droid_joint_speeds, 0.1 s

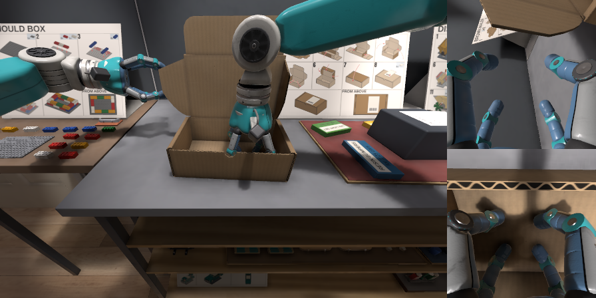R joints 79 25 -85 82 82 -75 31, 457 -54 13, 0 -1 -100, 74 67 -1, 47, tips 0 -33 121, 27 0 120, 0 27 120, -27 0 121. L joints 40 32 -18 67 113 -60 -17, 600 161 140, 32 -93 -17, -84 -19 -52, 70, tips 0 42 123, 42 0 123, 0 -41 123, -41 0 123. Torso joints 431. Base. Head 0 36. Camera 162 0 240, 82 0 -58, 0 -100 0

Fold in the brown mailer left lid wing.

[0.00, 0.00, 0.00, 0.00, 0.00, 0.00, 0.00, 0.58, 0.000, 0.000, 0.000, 0.000, 0.000, 0.000, 0.000, 0.000, 0.000, 0.000, 0.000, 0.000, 0.03, -0.04, -0.10, 0.14, -0.05, -0.02, 0.17, 0.40, 0.000, 0.020, 0.000, 0.025, 0.000, 0.000, 0.000, -0.025, 0.000, -0.025, 0.000, 0.000, 0.000, 0.000, 0.000, 0.00, 0.00, 0.00]
